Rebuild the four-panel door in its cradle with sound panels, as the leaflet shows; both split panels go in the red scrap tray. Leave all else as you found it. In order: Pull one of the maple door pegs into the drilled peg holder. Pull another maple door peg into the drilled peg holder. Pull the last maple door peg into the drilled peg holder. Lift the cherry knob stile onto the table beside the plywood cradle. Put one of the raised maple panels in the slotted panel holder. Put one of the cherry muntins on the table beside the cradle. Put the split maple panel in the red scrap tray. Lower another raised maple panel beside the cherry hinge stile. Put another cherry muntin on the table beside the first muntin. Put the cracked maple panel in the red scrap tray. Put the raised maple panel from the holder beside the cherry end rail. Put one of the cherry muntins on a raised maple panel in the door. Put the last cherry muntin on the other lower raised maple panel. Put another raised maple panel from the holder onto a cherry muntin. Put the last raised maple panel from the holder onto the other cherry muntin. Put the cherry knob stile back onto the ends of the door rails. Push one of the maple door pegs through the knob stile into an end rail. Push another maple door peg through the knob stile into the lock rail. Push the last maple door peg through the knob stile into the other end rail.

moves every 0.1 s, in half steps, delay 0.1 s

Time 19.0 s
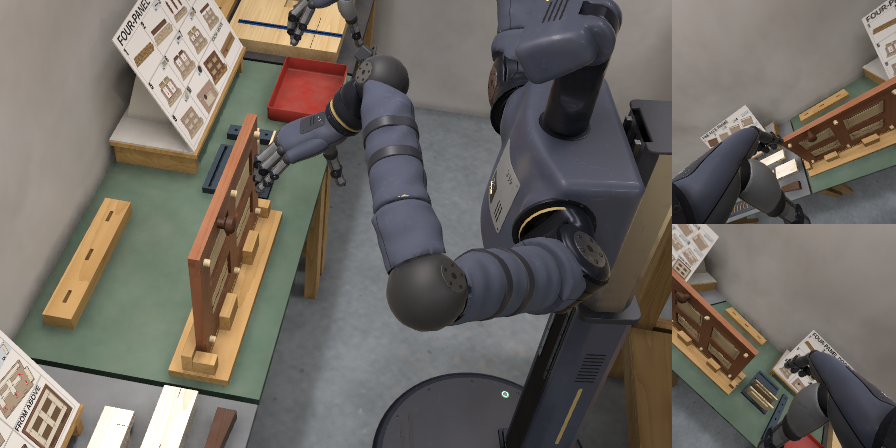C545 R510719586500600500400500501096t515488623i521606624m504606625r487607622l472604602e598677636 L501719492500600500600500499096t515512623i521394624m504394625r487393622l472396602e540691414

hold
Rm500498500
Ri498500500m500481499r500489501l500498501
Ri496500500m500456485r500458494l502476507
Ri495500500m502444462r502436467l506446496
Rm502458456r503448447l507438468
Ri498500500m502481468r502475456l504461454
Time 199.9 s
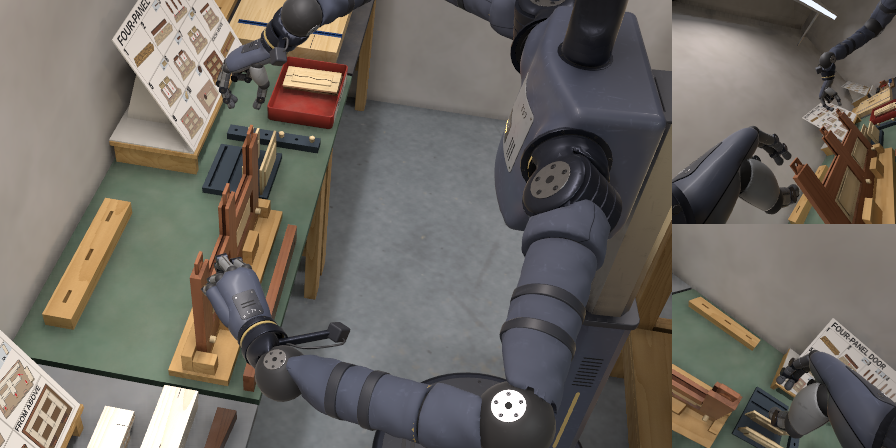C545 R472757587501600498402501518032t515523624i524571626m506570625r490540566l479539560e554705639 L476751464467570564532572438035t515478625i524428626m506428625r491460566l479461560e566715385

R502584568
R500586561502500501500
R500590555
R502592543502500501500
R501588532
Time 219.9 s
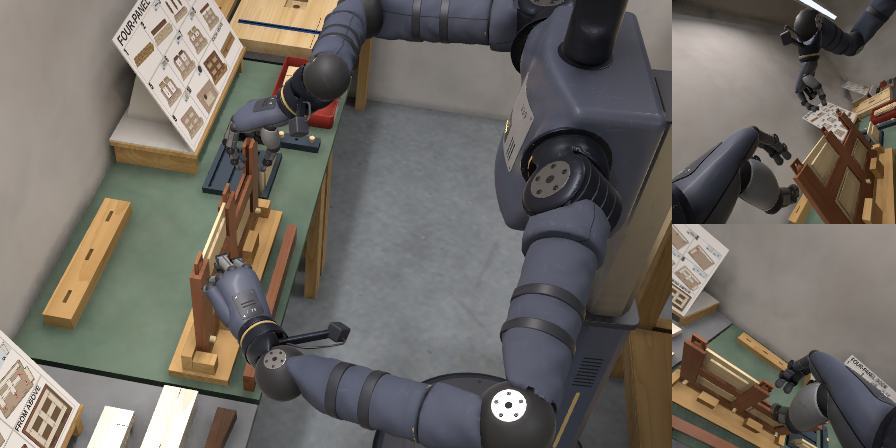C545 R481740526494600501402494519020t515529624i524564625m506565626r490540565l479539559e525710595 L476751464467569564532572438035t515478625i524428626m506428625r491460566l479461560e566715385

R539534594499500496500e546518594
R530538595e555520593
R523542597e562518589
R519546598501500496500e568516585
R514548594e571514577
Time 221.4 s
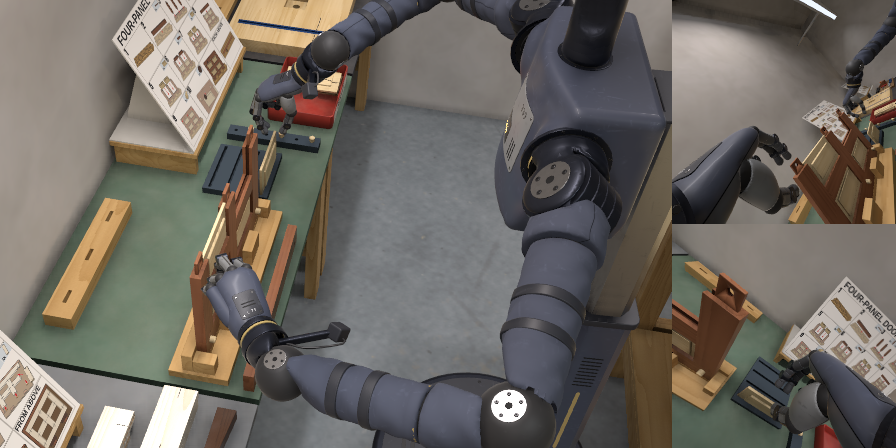C545 R485784601500600500402500517020t515529624i524564625m506565626r490540566l479539559e572719646 L476751464467570564532572438035t515478625i524428626m506428625r491460566l479461560e566715385

R484560533
R494546513
R497528501
R498514499
hold
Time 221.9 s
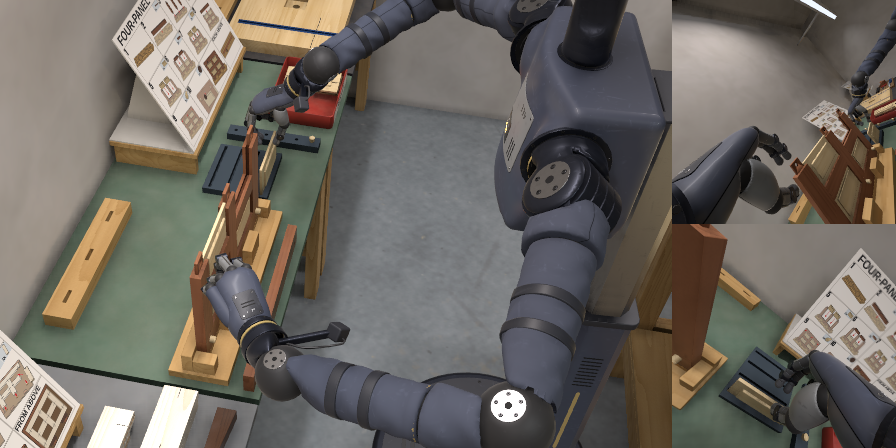C545 R482795606500600500401500517020t515529624i524564625m506565626r490540566l479539559e571723645 L476751464467570564532572438035t515478625i524428626m506428625r491460566l479461560e566715385

hold
R500500500
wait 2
R500508500
R502520501
R502530501e495504496
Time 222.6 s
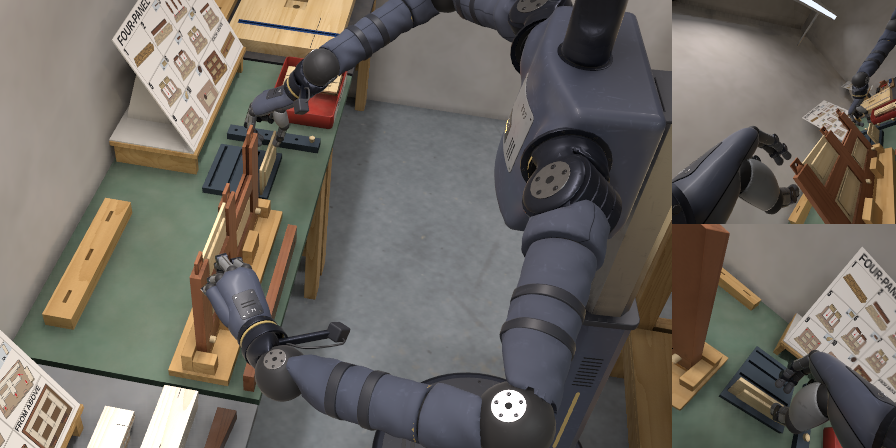C545 R482797606500600500402500517020t515529624i524564625m506565626r490540566l479539559e571724644 L476751464467570564532572438035t515478625i524428626m506428625r491460566l479461560e566715385

R500532500
R498526499
R500518500
R502508501
hold
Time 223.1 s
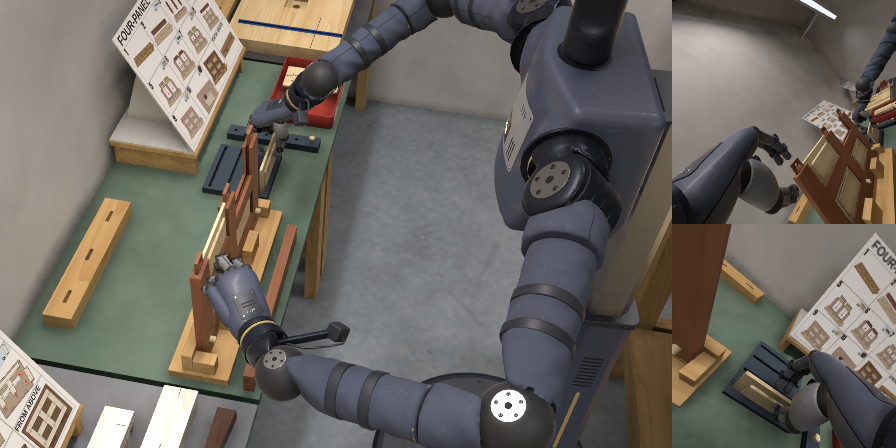C545 R482804606500600500402500517020t515529624i524564625m506565626r490540566l479539559e570726643 L476751464467570564532572438035t515478625i524428626m506428625r491460566l479461560e566715385

hold
R500500500
Rt500504500i500496500m500495500
Rt500505500i500495500
Rt500505500i500495500m500494500
Rt500505500i500495500m500494500
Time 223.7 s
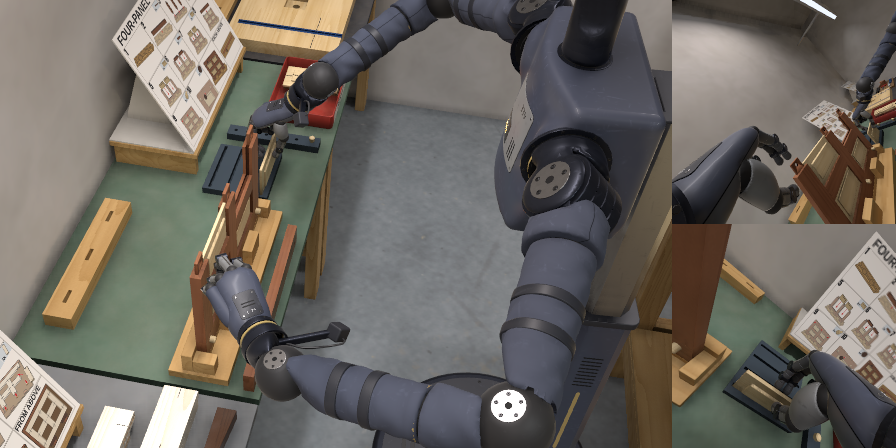C545 R482804606500600500402500517014t515532624i524561625m506561626r490540566l479539559e570726643 L476751464467570564532572438035t515478625i524428626m506428625r491460566l479461560e566715385

Rt500504500i500495500m500494500
Rt500505500i500495500m500494500
Rt500505500i500495500m500494500
Rt500501500i500496500m500499499
Rt500505498i499498499m500497498r500501499
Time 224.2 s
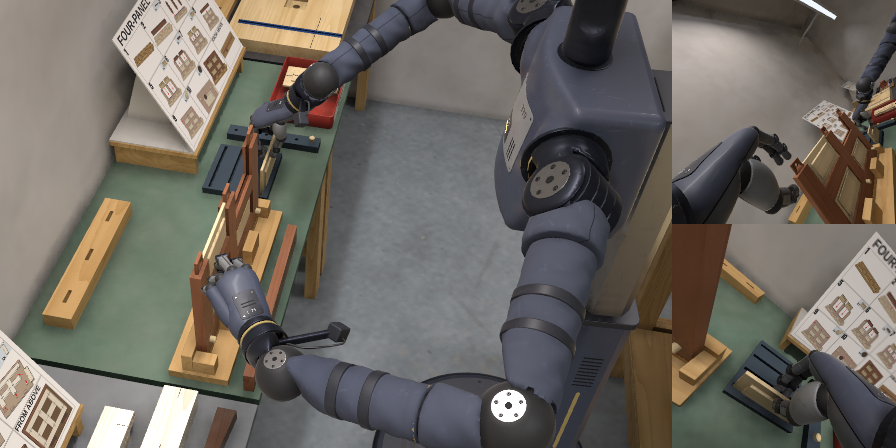C545 R482804606500600500402500517002t515536625i524554626m506554627r490540566l479539559e570726643 L476751464467570564532572438035t515478625i524428626m506428625r491460566l479461560e566715385

Rt501510496i498497498m500496497r500500497l500500498
R500498500t501514495i498496498m500495497l501500497
R500484500t501512496r500500497
R500470500t501512496i499495498m500494497r500500497l501501497
R500464500r500500497
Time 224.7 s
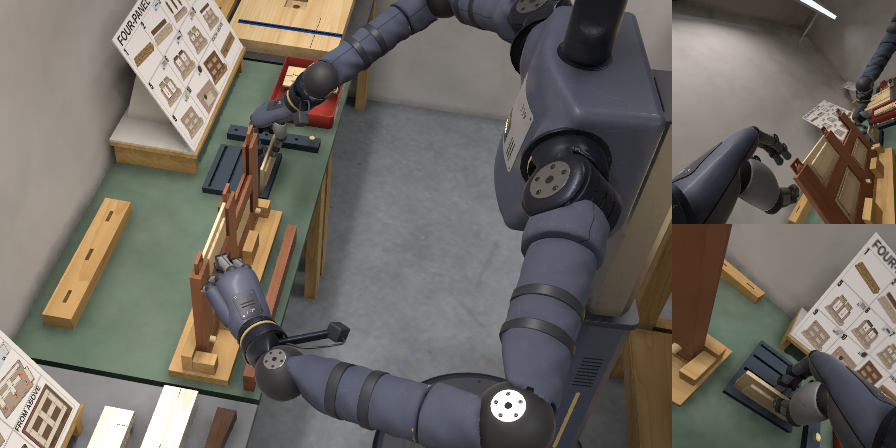C545 R482802606500600500402500517001t515538624i523554625m506554625r490540563l479539557e570724644 L476752464467570564532572438035t515478625i524428626m506428625r491460566l479461560e566715385

R501466498r500500497l500500498
R500480500r500500497l500500498
hold
Rr500501497l500501498
hold
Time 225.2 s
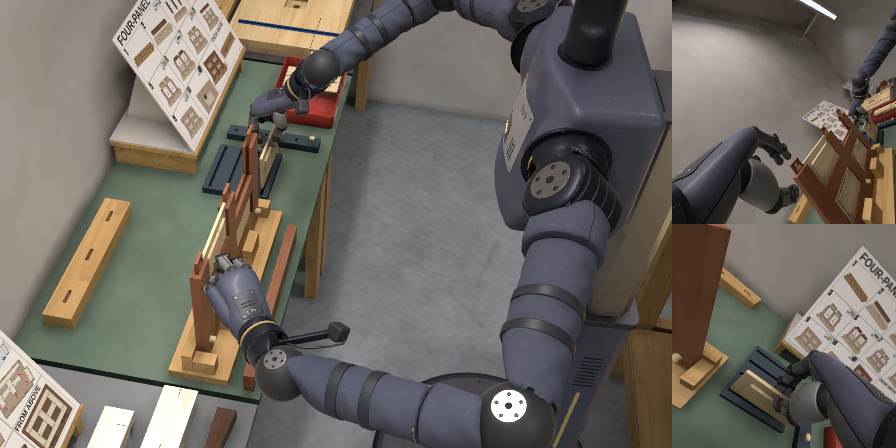C545 R482796606500600500402500517001t515538624i523554625m507554625r490540559l479540553e571723645 L476751464467570564532572438035t515478625i524428626m506428625r491460566l479461560e566715385

R500496500
R500482500r499501499l500501499
R501462498
R502436494501500503500
R501414490502500507500r500502499
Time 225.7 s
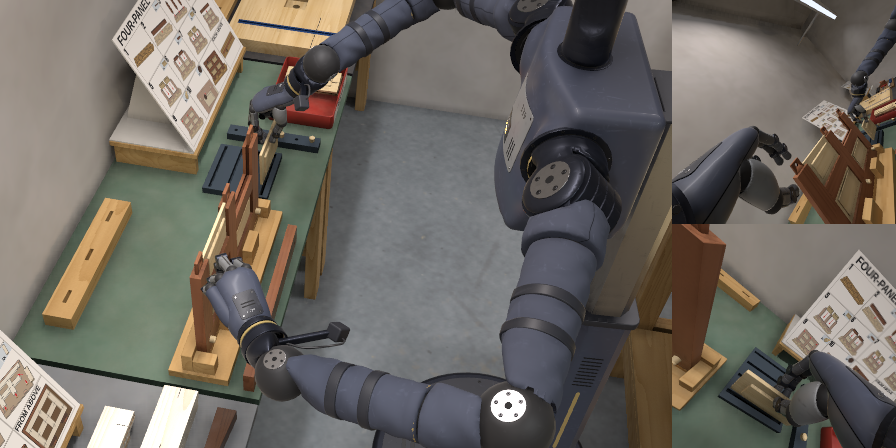C545 R482791606500600500402500517001t515538624i523554625m507554625r490541557l478542551e572720646 L476751464467570564532572438035t515478625i524428626m506428625r491460566l479461560e566715385

R503400486502500511500
R502396482502500513500e509468511
R502396477503500516500e505466510
R502396471503500516500
R503398467503500516500
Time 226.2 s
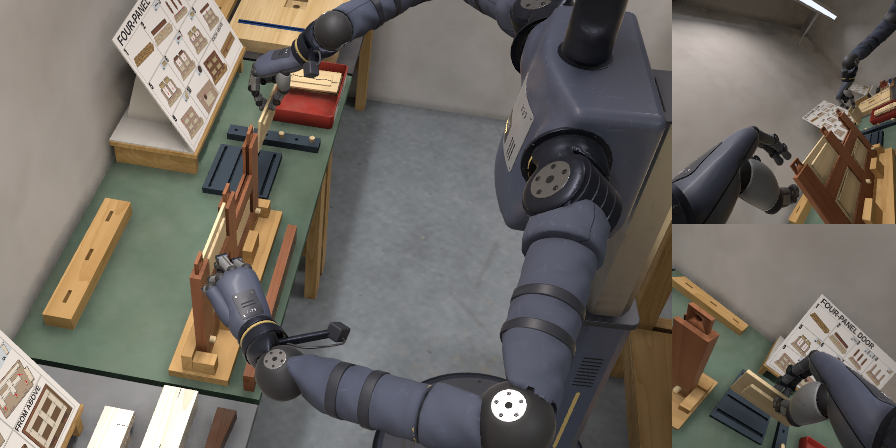C545 R482763601487599503402487517001t515538624i523554625m507554625r490543556l478542551e574712649 L476751464467570564532572438035t515478625i524428626m506428625r491460566l479461560e566715385

R502400465503498516500
R502402458503498516500
R501404454503500516500
R501406448503500516500e461480484
R499410441503498516500e451476477
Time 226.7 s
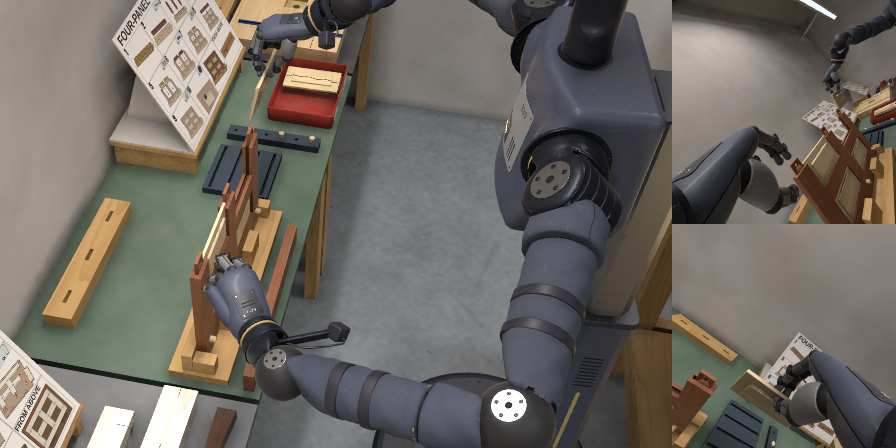C545 R482736590472596505406471516001t515538624i523554625m507554625r490543556l478542551e568707647 L476751464467570564532572438035t515478625i524428626m506428625r491460566l479461560e566715385

R500418432503500516500e442480471
R500426426503500516500
R502438416503498516500
R501456405503500516500
R501488401503500516500
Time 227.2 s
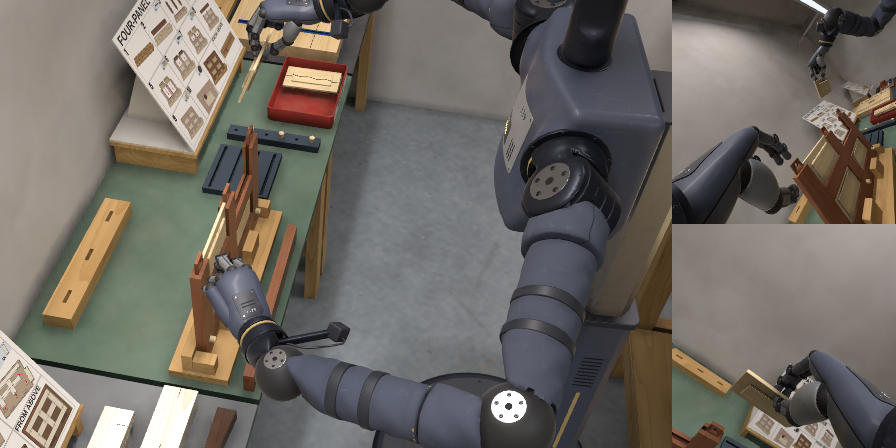C545 R482717572459591508410458514001t515538624i523554625m507554625r490543556l478542551e553703638 L476751464467570564532572438035t515478625i524428626m506428625r491460566l479461560e566715385

R501520401503500516500e432512428
R501550411503500516500e447528433
R500572428502498513500e463540441
R502578452500498511500
R501572473
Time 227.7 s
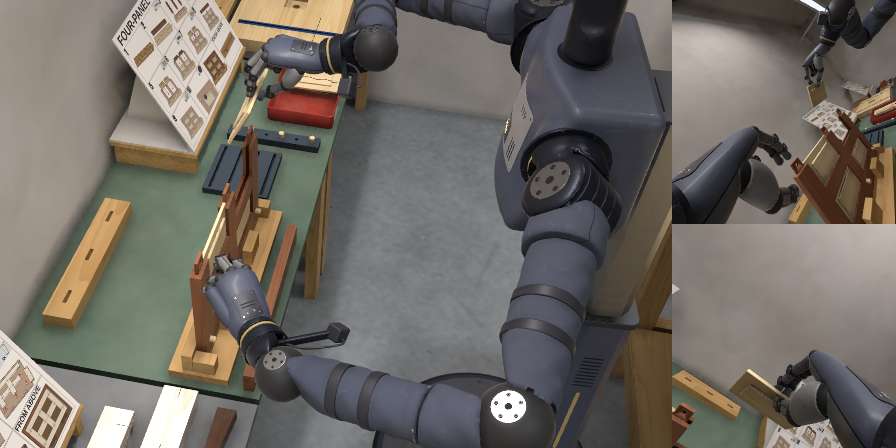C545 R481724547446584510417445513001t515538624i523554625m507554625r490543556l478542551e537709620 L476752464467570564532572438035t515478625i524428626m506428625r491460566l479461560e566715385

R501554490501500503500
R501534496
R502516501
R500504500
hold
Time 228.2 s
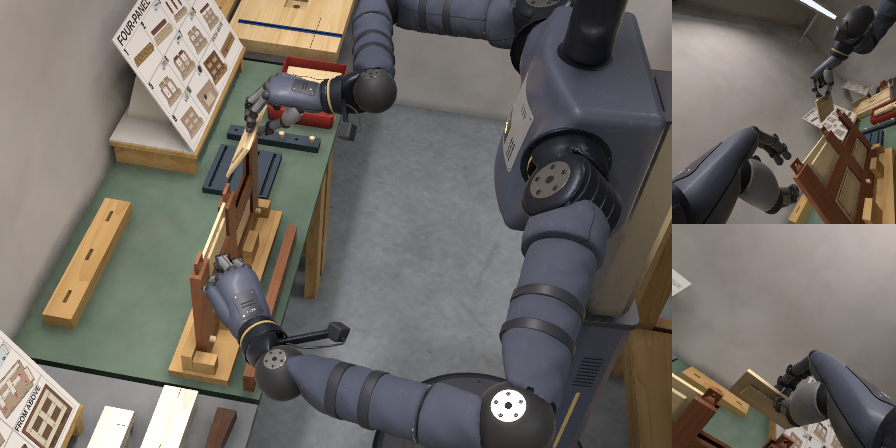C545 R481737544444582510419443512001t515538624i523554625m507554625r490543556l478542551e536717616 L476751464467570564532572438035t515478625i524428626m506428625r491460566l479461560e566715385

hold
hold
R502506501501500503500
R504514501502500505500
R504528501e504508501
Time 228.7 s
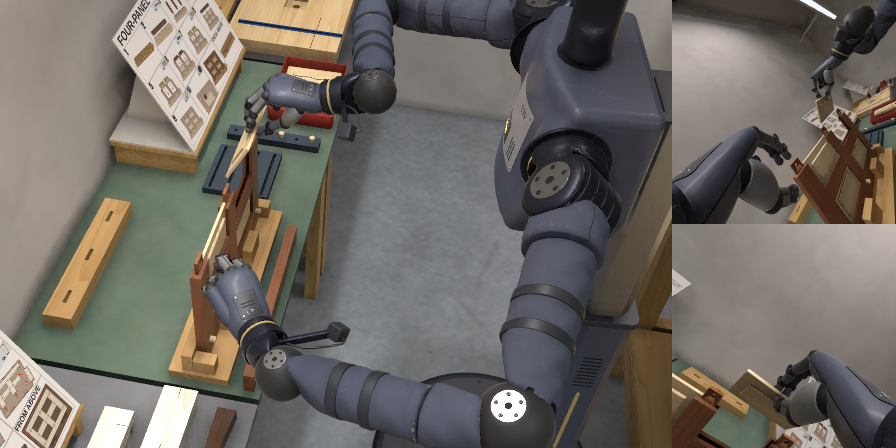C545 R481738544443581511420442512001t515538624i523554625m507554625r490543556l478542551e537718616 L476751464467570564532572438035t515478625i524428626m506428625r491460566l479461560e566715385

R501536503
R499532502
R500522500
R500516500
R502510501
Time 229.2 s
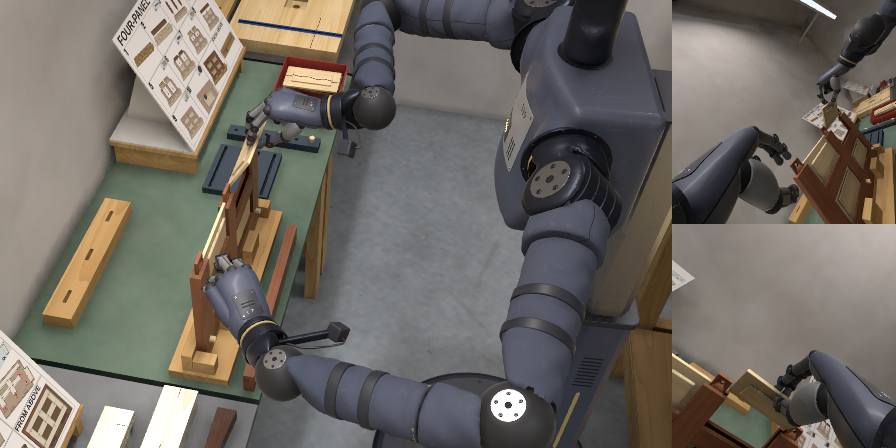C545 R481745544442581511420441512001t515538624i523554625m507554625r490543556l478542551e538720617 L476751464467570564532572438035t515478625i524428626m506428625r491460566l479461560e566714385

R502506501
R501504498
R503502499
R504500499
R504498499499500496500
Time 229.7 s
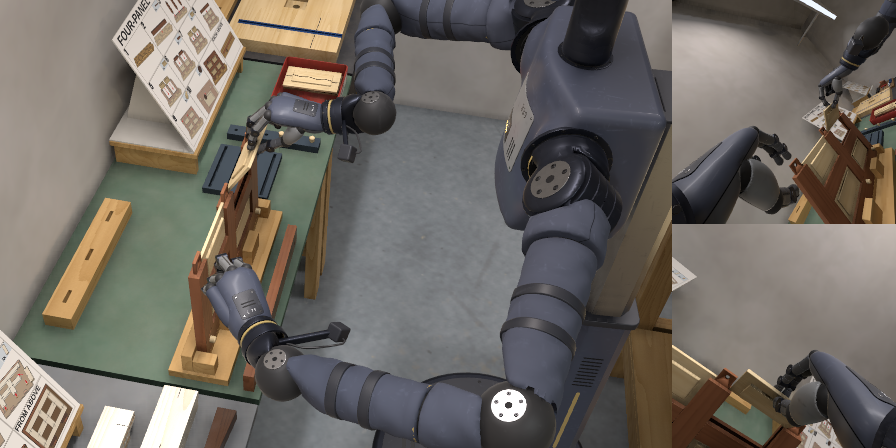C545 R481747544442581511420441512001t515538624i523554625m507554625r490543556l478542551e538722616 L476751464467570564532572438035t515478625i524428626m506428625r491460566l479461560e566714385

R502494501498500489500
R495490502496500480500
R489490502496500475500e494478504
R482490502495500473500e492474504
R477492505496500469500
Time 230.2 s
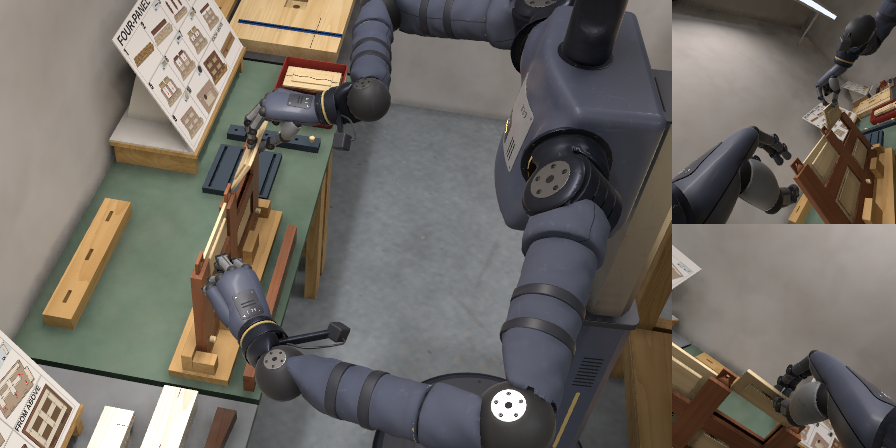C545 R481746544456589509412455513001t515538624i523554625m507554625r490543556l478542551e537718617 L476751464467570564532572438035t515478625i524428626m506428625r491460566l479461560e566715385

R475494504495500471500
R475494504495500473500
R475496504494500475500t502511496m499493497
R477498505495500477500
R480502504498500482500
